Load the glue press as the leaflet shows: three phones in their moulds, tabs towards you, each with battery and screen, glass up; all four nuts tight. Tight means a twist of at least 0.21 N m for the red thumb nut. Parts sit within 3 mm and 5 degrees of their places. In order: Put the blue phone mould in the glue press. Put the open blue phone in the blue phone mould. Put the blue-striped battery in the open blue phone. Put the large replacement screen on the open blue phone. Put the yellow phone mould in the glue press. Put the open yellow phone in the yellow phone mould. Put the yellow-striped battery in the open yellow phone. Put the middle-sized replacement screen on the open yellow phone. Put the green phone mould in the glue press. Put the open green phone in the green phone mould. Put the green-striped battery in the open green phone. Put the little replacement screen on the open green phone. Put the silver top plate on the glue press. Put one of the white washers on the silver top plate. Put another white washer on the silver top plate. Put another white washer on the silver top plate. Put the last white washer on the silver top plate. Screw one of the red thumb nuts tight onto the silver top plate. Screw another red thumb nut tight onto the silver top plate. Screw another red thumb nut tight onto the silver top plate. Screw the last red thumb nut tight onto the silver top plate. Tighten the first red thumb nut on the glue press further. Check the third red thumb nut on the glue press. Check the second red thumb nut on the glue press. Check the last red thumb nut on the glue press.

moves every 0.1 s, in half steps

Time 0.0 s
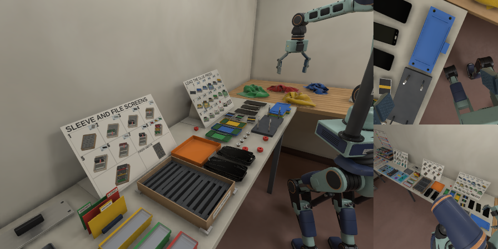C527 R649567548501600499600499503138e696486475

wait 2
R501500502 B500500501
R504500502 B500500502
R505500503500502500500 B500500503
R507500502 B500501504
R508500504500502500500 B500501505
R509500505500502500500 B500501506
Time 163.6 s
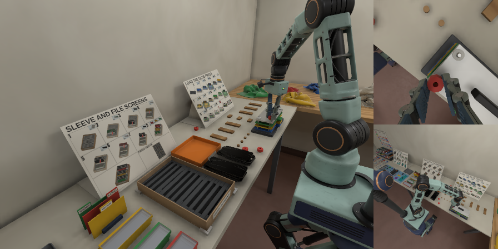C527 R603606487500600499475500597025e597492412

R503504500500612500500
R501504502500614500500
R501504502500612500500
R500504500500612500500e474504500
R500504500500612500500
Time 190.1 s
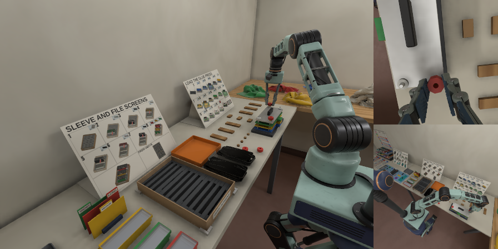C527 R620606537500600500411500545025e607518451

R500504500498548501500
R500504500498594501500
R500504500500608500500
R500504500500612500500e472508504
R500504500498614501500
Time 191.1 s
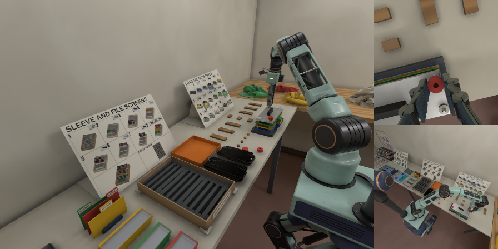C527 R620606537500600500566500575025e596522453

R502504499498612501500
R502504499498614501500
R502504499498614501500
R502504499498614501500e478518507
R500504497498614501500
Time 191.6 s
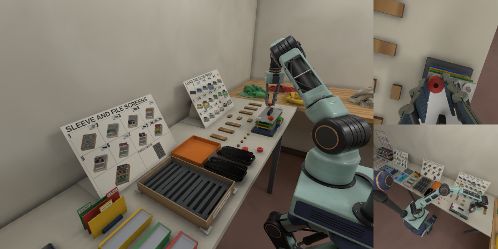C527 R620606537500600500598500479025e591525454

R500504497498612501500
R500504497498612501500
R500504497498612501500
R500504497500612503500e481520505
R500504497501614502500
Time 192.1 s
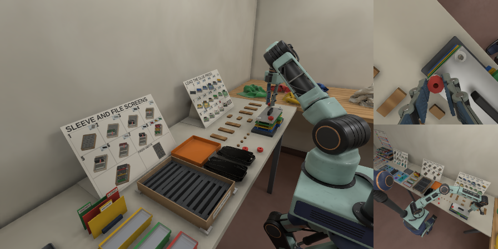C527 R620606537500600500530500405025e586529455

R500504497500612500500
R500504497498612501500
R500504497498612501500
R499504498498612501500e483522508
R499504498498614501500
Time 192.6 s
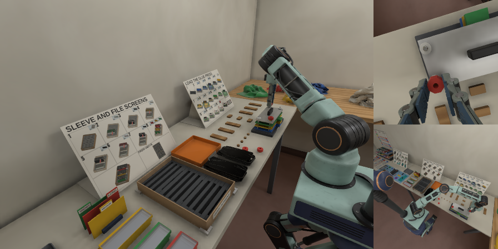C527 R620606537500600501432501427025e582534457

R499504498498604501500
R500504497498564501500
R502504499498524501500
hold
hold
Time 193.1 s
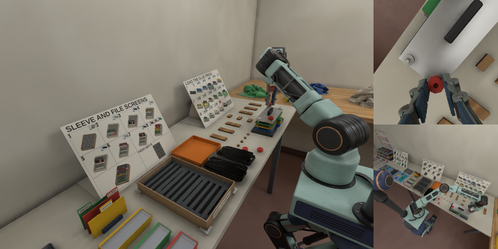C527 R620606537500600501405501469025e581536457

R500504497498502501515
R500504497498502501513
R500502500
hold
R500500500500474500500
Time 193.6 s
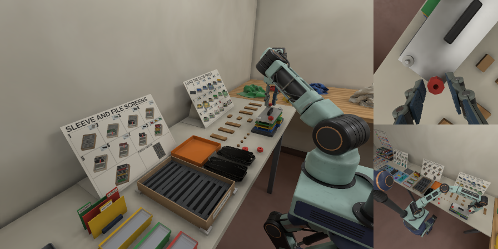C527 R620606536500600500405500470038e581536457

R500500500500430500500
R500498500500400500500e508490497
R501498502502390499500
R498500501502388499500
R500498500500388500500
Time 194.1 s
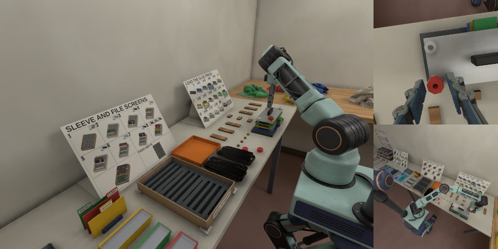C527 R620606536500600500462500407038e583532456

R500500500500388500500
R500500500500390500500e512488496
R500500500502390499500
R500500500502390499500
R502498499499388498500
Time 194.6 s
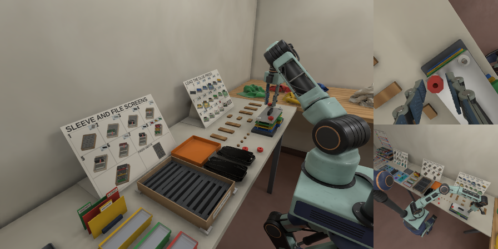C527 R620606536500600500563500422038e588528455

R500500500499390498500
R498500501500390500500e515488496
R500498500500390500500
R501498502500390500500
R501500502500388500500
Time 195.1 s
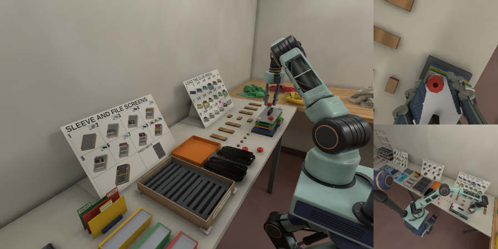C527 R620606537500600500599500516038e593524454

R500500500502390499500
R499500498502390499500e515488493
R500500500500388500500
R500500500500390500500
R500498500500392500500
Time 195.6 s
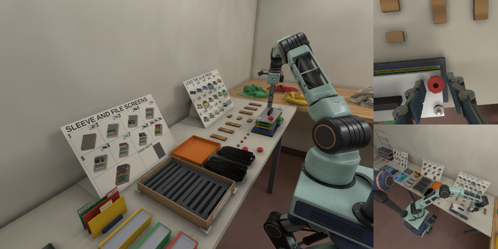C527 R620606537500600500534500594038e599521453

R499498498502390499500
R500500500502390499500e516492498
R500500500500390500500
R500500500500390500500
R501500502502390499500
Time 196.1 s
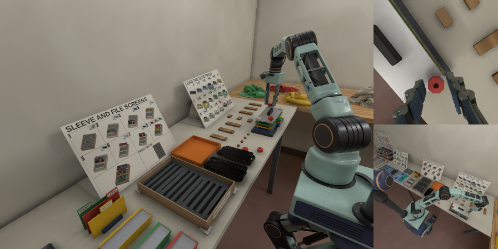C527 R620606536500600500435500576038e604519452

R500500500502414499500
R500500500500458500500
R500500500500490500482
hold
hold
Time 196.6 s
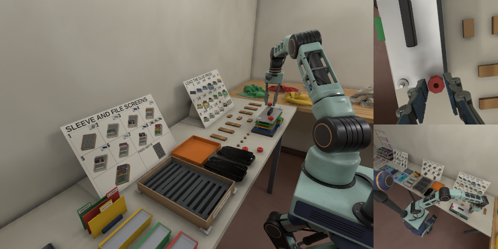C527 R620606537500600500411500545026e607519451

hold
hold
R500500500500500500493
R500500500500526500504
R500500500498570501500
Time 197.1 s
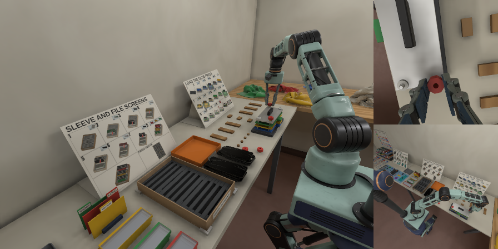C527 R620606537500600500415500552025e606519451

R500500500498600501500e475508504
R502500499500610500500
R502500499500610500500
R502500499500612500500
R502500499498610501500
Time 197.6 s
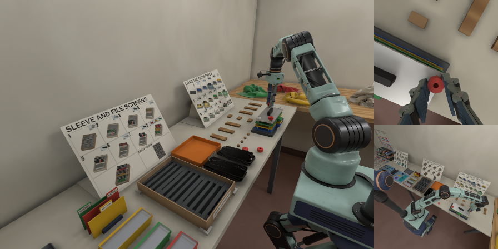C527 R620606537500600500500500600025e600520452

R502500499498610501500
R502500499500610500500e474512505
R502500499500610500500
R502500499498612501500
R502500499498612501500
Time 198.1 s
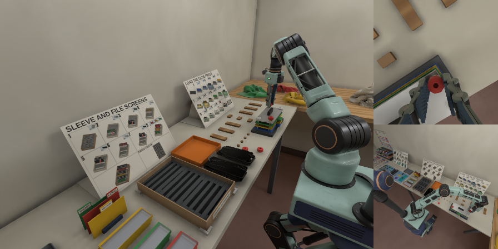C527 R620606537500600501587500550025e595523453

R502500499498610501500
R502500499498612501500
R500500497498612501500e478518507
R500500497498610501500
R500502497498610501500
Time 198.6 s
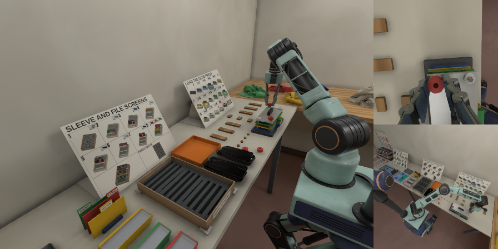C527 R620606537500600500586500449025e589527454

R500502497498610501500
R500502497498610501500
R500502497500610500500e479518506
R500502497500612500500
R500502497500612500500
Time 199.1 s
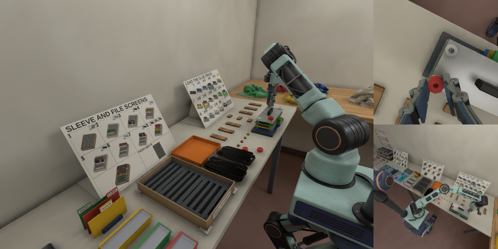C527 R620606537500600500498500400025e585531456

R500502497500612500500
R500502497498610501500e485520507
R502502499498610501500
R502502499500612500500
R500502500500586500500
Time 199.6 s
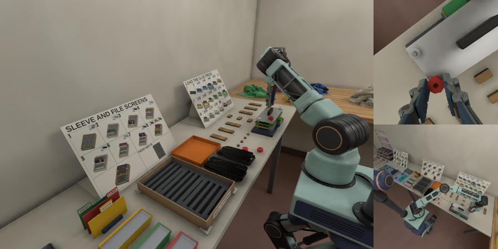C527 R620606537500600500412500453025e581535457

R500502500500540500500
hold
hold
R502502499500500500515
R502502499500500500513
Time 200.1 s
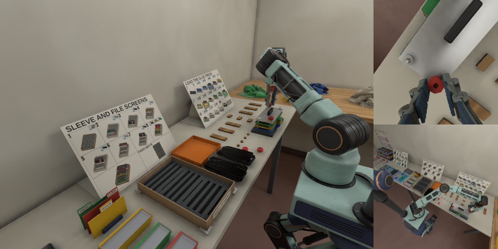C527 R620606537500600500405500469025e581536457

hold
hold
R498500501500492500500
R498500501500452500500e503498500
R500498500500412500500
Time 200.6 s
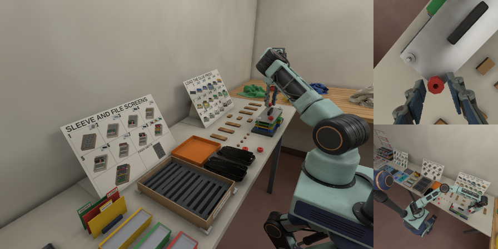C527 R620607537500600500410500455038e581536457

R500498500500392500500
R500498500500388500500
R500500500500390500500e509490495
R500500500502388499500
R500500500502388499500
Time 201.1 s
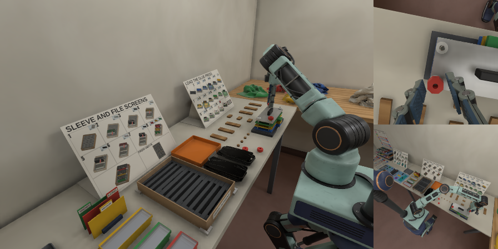C527 R620607537500600500483500401038e584531456

R500498500500390500500
R500500500500390500500
R500500500500388500500
R500500500502388499500
R500500500502390499500e512488496
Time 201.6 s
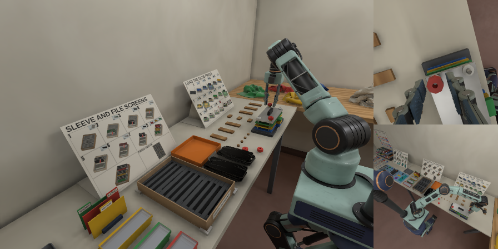C527 R620607537500600501584500446038e590526454

R500500500499390498500
R498500501499390498500
R500498500500390500500
R500498500500390500500
R500500500502388499500
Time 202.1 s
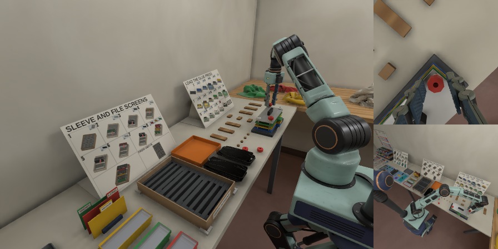C527 R620607536500600500589500546038e595523454

R500500500502390499500e515490496
R500500500500390500500
R500500500500390500500
R500498500500390500500
R500498500502390499500
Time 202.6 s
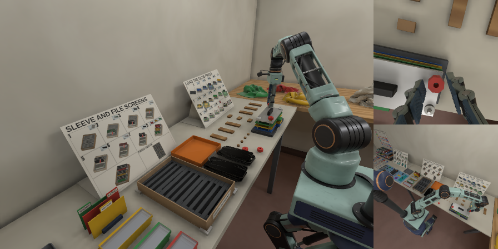C527 R620607536500600500504500600038e601521452

R500500500502388499500e516492498
R500500500500388500500
R500500500500390500500
R500500500502396499500
R500500500502438499500
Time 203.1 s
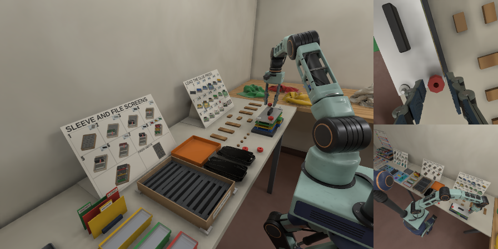C527 R620607537500600500416500554038e606519451

R500500500500480500482
hold
R500500500500500500500
hold
hold
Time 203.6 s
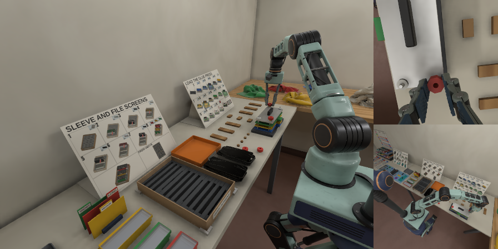C527 R620607537500600500411500545025e607519451

hold
R500500500500508500493
R500500500500548500504
R500500500498590501500
R500500500498606501500
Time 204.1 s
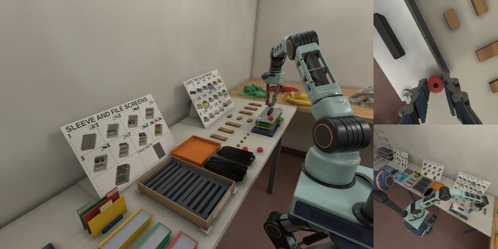C527 R620607537500600500440500580025e605519452

R500502500500610500500e472508504
R500502500500610500500
R500502500500610500500
R500502500498612501500
R500502500498612501500
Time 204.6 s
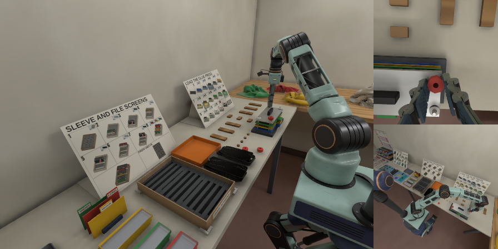C527 R620607537500600500541500591025e599521453

R500502500498610501500e472512504
R500502500498610501500
R500502500498610501500
R500502500498610501500
R500502500498610501500
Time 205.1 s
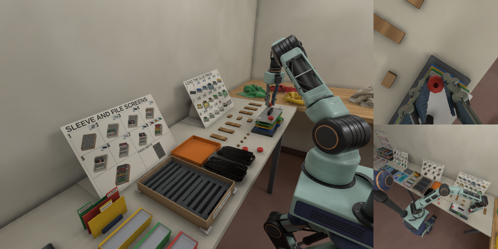C527 R620607537500600500600500510025e593524454

R502502499498610501500
R502502499498610501500e479518506
R502502499498612501500
R500502500500612500500
R500502500500610500500
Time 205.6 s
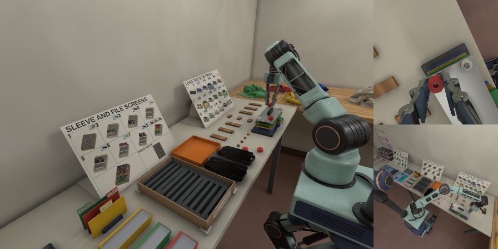C527 R620607537500600500558500418025e588528455

R502502499500610500500
R502502499500612500500e481518505
R502502499500610500500
R500502500500610500500
R500504500500612500500
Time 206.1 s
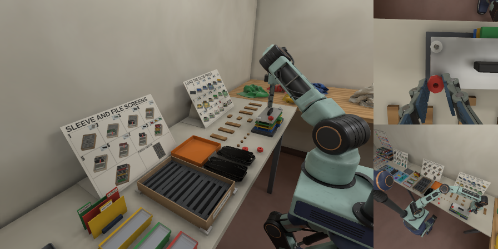C527 R620607537500600500457500410025e584532457

R502504499500612500500e484520505
R502504499500612500500
R502504499500604500500
R502504499500564500500
R502502499500522500500
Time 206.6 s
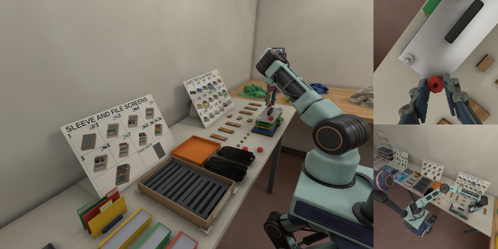C527 R620606537500600500405500469025e581536458

hold
hold
R502502499500500500515
R502502499500500500513
hold
hold
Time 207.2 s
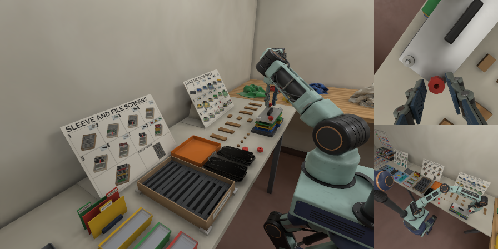C527 R620607536500600500405500470038e581536458

R498500501500490500500
R498500501500452500500e503498500
R500500500500412500500
R502500499500394500500
R500498500500388500500
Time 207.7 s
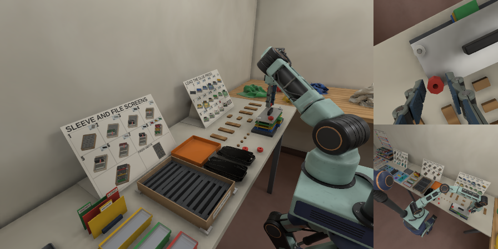C527 R620607537500600500428500431038e582534457

R498500501500388500500e511486494
R498500501500390500500
R500500500500390500500
R500498500500388500500
R500498500502390499500e512486496
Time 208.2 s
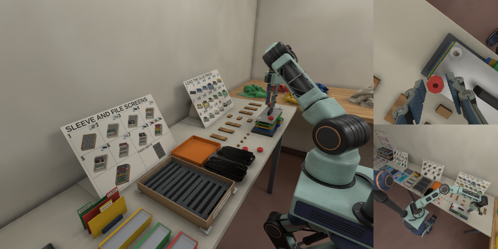C527 R620607537500600500535500406038e587529456

R500500500502390499500
R500500500500390500500
R500500500500388500500
R502500499500390500500
R500500500500390500500e513490497
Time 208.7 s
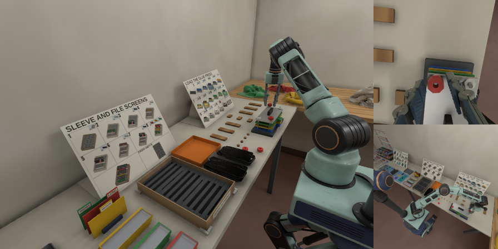C527 R620607536500600500599500485038e592525454

R501498502502390499500
R497500500500388500500
R500500500499390498500
R501500502502390499500
R500500500502390499500
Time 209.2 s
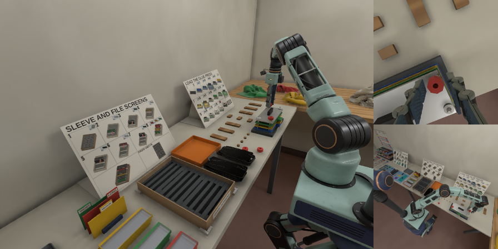C527 R620607537500600500562500578038e597522453

R500498497500388500500
R500500500500390500500e516496498
R501500502502390499500
R498500501502390499500
R500498500500390500500
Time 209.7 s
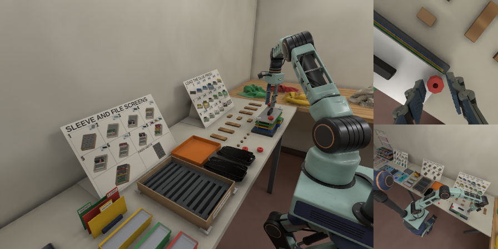C527 R620607537500600500462500593038e602520452

R500500500500388500500
R500500500502398499500
R500500500500436500500
R500500500500478500482
hold
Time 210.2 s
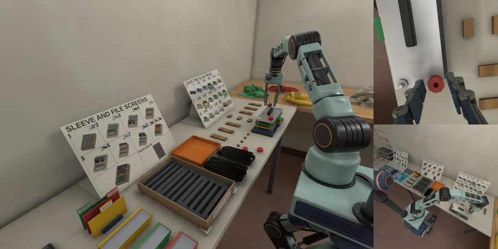C527 R620607537500600500411500545038e607519452

hold
hold
hold
hold
hold
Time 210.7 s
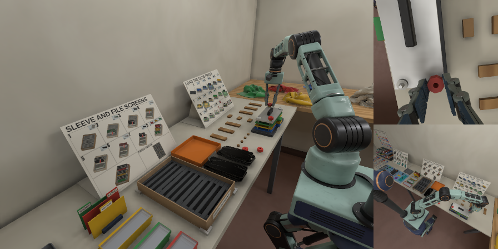C527 R620607537500600500411500545026e607519452

hold
R500500500500508500500
R500500500500548500493
R500500500500588500504
R500500500498606501500e472508504
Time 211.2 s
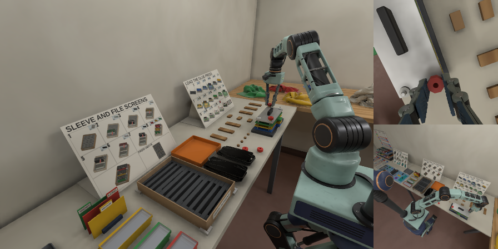C527 R620607537500600500432500573025e605519452

R500500500498612501500
R500500500500612500500
R500500500500612500500
R500500500498612501500
R500500500498612501500
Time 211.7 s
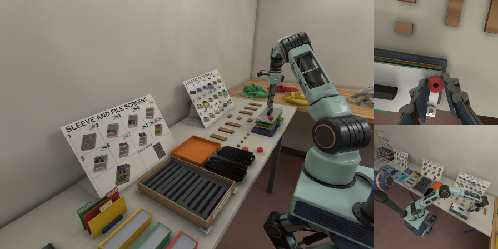C527 R620607537500600500530500595025e599521453

R500502500500612500500
R500502500500612500500e474514505
R500502500498610501500
R500502500498610501500
R500502500498612501500
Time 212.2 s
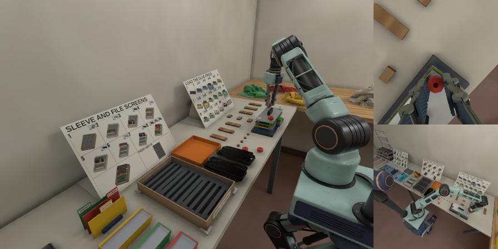C527 R620607537500600500598500521025e593524454

R500502500498612501500
R500502500500610500500e478516505
R500502500501610502500
R500502500501612502500
R500502500500612500500
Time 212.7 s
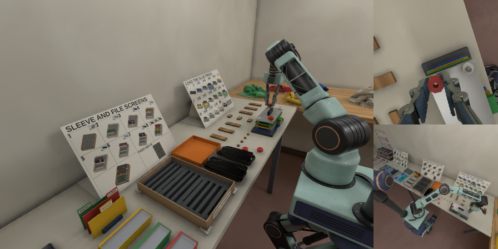C527 R620607537500600500566500425025e588528455

R500502500500612500500e481520508
R500502500501612502500
R500502500501612502500
R500502500500610500500
R500502500500610500500e485518507
